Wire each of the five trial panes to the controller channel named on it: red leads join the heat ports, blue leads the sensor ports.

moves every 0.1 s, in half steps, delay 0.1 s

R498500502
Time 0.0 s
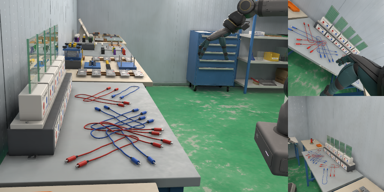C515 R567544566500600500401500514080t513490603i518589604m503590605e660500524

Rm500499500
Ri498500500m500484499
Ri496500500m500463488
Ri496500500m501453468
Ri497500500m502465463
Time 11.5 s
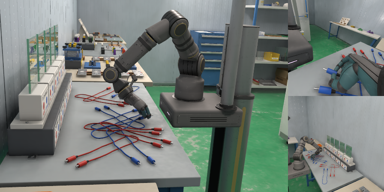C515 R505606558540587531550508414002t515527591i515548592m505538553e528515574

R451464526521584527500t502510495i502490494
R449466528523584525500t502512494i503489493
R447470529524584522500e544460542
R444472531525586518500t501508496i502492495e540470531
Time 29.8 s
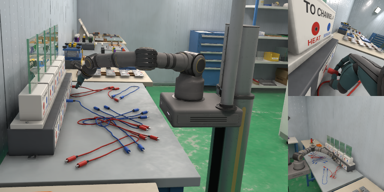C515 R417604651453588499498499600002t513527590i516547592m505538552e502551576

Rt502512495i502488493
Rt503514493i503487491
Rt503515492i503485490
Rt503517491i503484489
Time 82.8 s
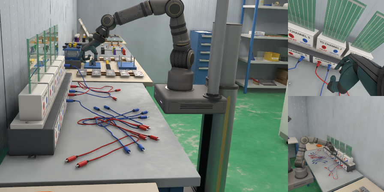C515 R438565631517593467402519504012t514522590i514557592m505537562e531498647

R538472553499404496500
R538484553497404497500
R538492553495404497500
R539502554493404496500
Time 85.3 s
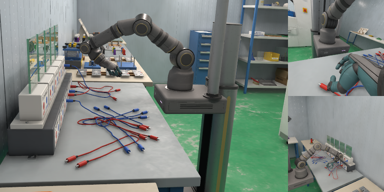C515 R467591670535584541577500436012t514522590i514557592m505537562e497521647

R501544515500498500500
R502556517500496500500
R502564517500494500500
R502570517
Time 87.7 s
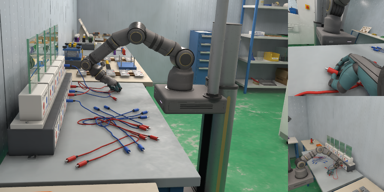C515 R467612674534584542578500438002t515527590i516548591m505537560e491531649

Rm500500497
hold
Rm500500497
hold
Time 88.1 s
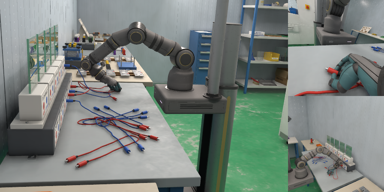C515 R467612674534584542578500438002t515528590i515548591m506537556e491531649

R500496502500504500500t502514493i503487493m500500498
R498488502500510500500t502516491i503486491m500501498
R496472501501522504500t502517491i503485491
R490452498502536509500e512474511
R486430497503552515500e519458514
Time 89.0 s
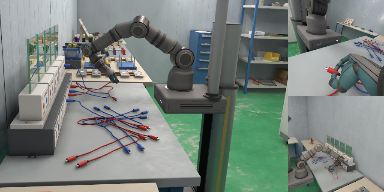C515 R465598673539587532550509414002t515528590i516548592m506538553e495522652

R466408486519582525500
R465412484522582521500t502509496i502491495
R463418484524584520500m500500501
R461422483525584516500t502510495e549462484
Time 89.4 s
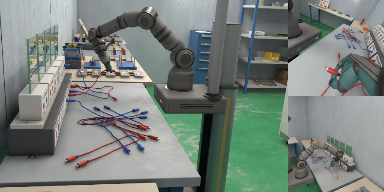C515 R459583671538589523505523403002t515528590i515548592m506538552e504512653

R459428483524586511500
R457434482523588507500
R455440482520590504500
R453446482516592501500i501489494
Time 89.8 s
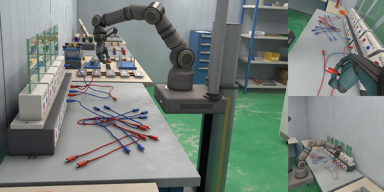C515 R453571667541589517458535416002t515528590i516548592m506538553e511506651

R453452482513592499500
R450460483508592500500t502512494i501488493
R450468483504594501500t502514492i500487491e505502479
R452476484500594502500t503516491i501485490
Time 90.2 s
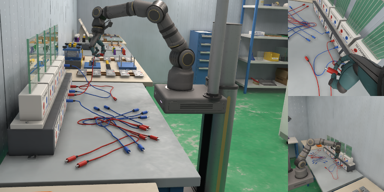C515 R445563664546589501423541451002t515528590i518547592m506538553e514505649

R452484484495594505500t503517491
R454490484492592508500
R454498484491592512500
R455506482492592517500e528494465
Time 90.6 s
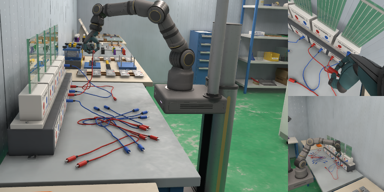C515 R437560660539589477408539496001t516528590i515547592m506538553e515505645

R455514482493590521500e532496456
R457520482494590525500e532500446
R459526481498588530500e531510435
R459534481501586531500
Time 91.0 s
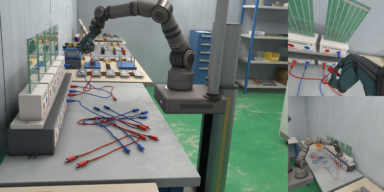C515 R429561657512591460414530541001t516528590i515547592m506538553e520504639

R458540478505584532500
R458546478509584533500
R456550478514582532500
R458552478514578528500
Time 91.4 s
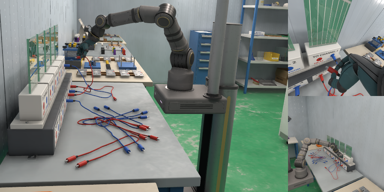C515 R421568654478590464439516578001t516528590i515547592m506538553e522510625

R457552480516572522500
R463548484513562517500
R468542487510548510500
R477530493505534507500
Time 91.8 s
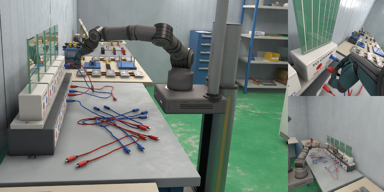C515 R414576651455588486475503597001t516528590i515547592m506538553e518531608

R486520497502522502500
R494510501500512502500
hold
hold
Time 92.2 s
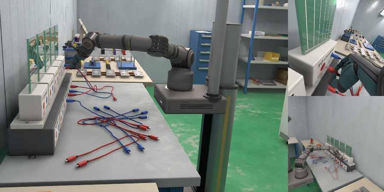C515 R410580650451587495491500600001t516528590i515547592m506538553e514541607

hold
R498498502501496494500
R498498502503492488500
R498496502501488484500
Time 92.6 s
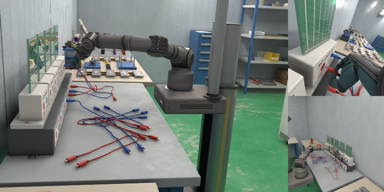C515 R410580650452587495490500600001t516528590i515547592m506538553e514541607

R497498503501488484500
R493498503501490488500
R491500502
R488498499
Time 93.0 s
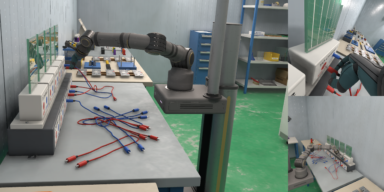C515 R410580650459591494484500599001t516528590i515547592m506538553e512539609

R488500499
R490500500
R492500500t501515492i503486491
Rt502516491i504485490
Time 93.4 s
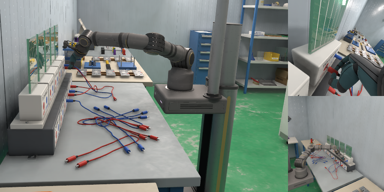C515 R408580650460591493484500599001t515528590i515547592m506538553e510539610

hold
hold
R488502499479500495500t503518489i504483488
R482502500457500491500t503519489i504482487e470466545
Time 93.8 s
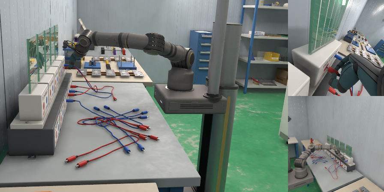C515 R408580650460591493484500599001t515528590i515547592m506538553e510539610

R482500500439500489500
R484498501441500491500
R486498497476500497500
R487498495518500504500
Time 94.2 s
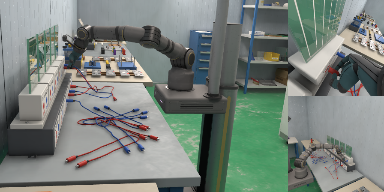C515 R407580649465588467485529594001t513529590i515547592m506538553e506532618

R487500493554500508500
R488500491561498509500
R487500493528498504500
R487502495484498499500
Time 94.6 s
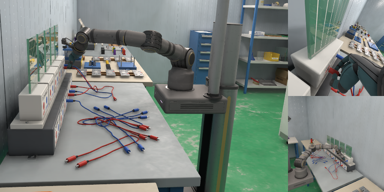C515 R407580650462592489485506599001t513529590i515547592m506538553e507537614

R486502499448500493500
R486502499438500493500
R486500497472498496500
R489500495516498503500e501522486
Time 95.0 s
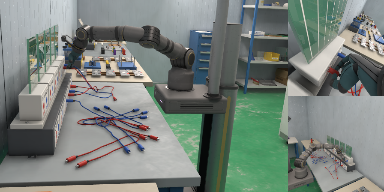C515 R406580649464588468485529595001t513529590i516547592m506538553e505533618

R487500493552498507500
R487500493563500510500
R489498494550500507500t507519489
hold
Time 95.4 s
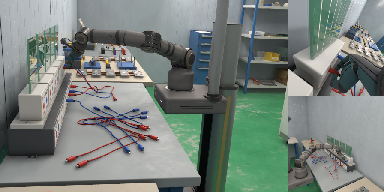C515 R406580649461592492485502599001t513529590i515547592m506538553e507540613

R492500498512498503500
R498500500
hold
hold
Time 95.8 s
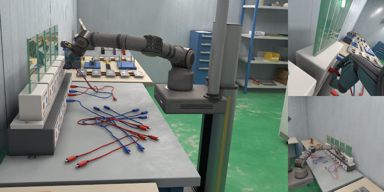C515 R406580649460592497484497599001t514529590i515547592m506538553e508541611

R496500501
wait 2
R490502500476500497500
R484502499454502494500
R482500500434502492500
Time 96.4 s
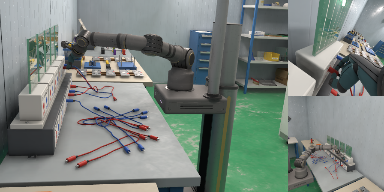C515 R406580649461592492484502599001t515529590i516547592m506538553e508541611

R482500500434502492500
R484500499470500498500
R484500497516498503500t503519489e499522485
R485500495551498509500
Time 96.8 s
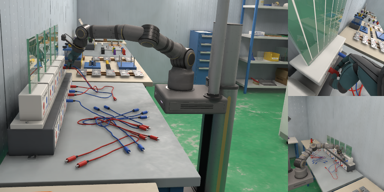C515 R406580649464587467486529595001t514528590i515547591m506538553e504532620

R487500495563498510500
R487500495549498509500
R488500497530498504500
R494502499
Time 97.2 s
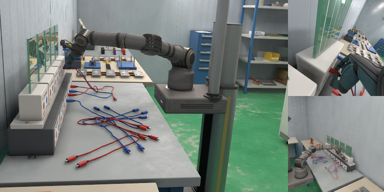C515 R405580649460591494485500599001t512529589i515548592m506538553e507540613

R498502502
R500502502
hold
hold
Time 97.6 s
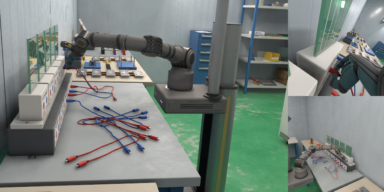C515 R406580649459591497485496599001t513529590i515547592m506538553e508542611

hold
Rt503514492i503485490
R498500500t501505498i501494497
Rt500499500i500501500
R500500500t500499500
R502490500t500498500i500501500
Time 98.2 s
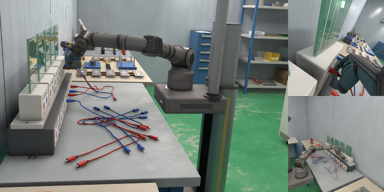C515 R406580649460591497485496599003t512527590i515549592m506538553e508541611

R510474502t500498500i500502500
R521450505t500494500i499507499m500500501
R536434506t501495500i499508499m500499505
R539430509t501498500i499505499m500498506
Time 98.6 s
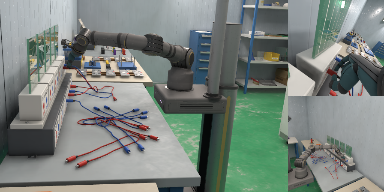C515 R407576649460591497484496599007t512524590i515552592m506538553e509540610

R537440508m500499506
R527458506t501500501m500500505
R516474503
hold
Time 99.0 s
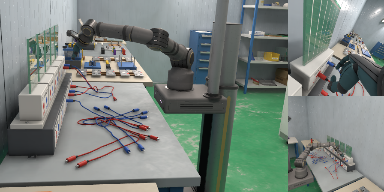C515 R413566650459591497484496599012t513522590i514557591m506536560e515534609

R502494502
hold
hold
hold
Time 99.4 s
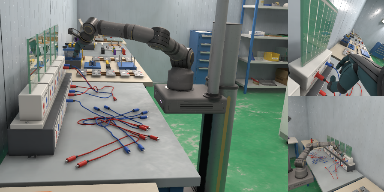C515 R414565650460591497484496599012t514521591i514557591m506537562e515533609

B500503500
B500511500
B500522500
B500535500
B500546500
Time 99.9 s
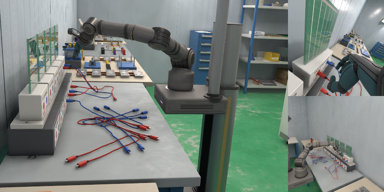C515 R415565645460591497484497599012t514521591i514557591m506537562e517533601

B500555500
B500561500
B500566500
B500569500
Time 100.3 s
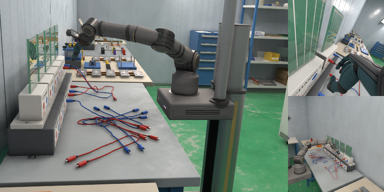C515 R418565622460591497484496599012t514521591i514557591m506537562e520533577

B500569500
B500567500
B500562500
B500556500
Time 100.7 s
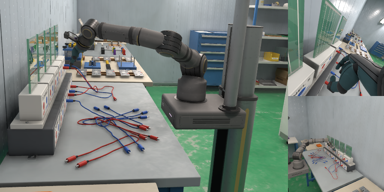C515 R422565597460591497484496599012t514521591i514557591m506537562e523533556

B500548500
B500538500
B500526500
B500513500
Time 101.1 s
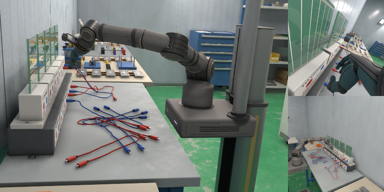C515 R425565577460591497484496599012t514521591i514557591m506537562e526533536

hold
hold
hold
hold
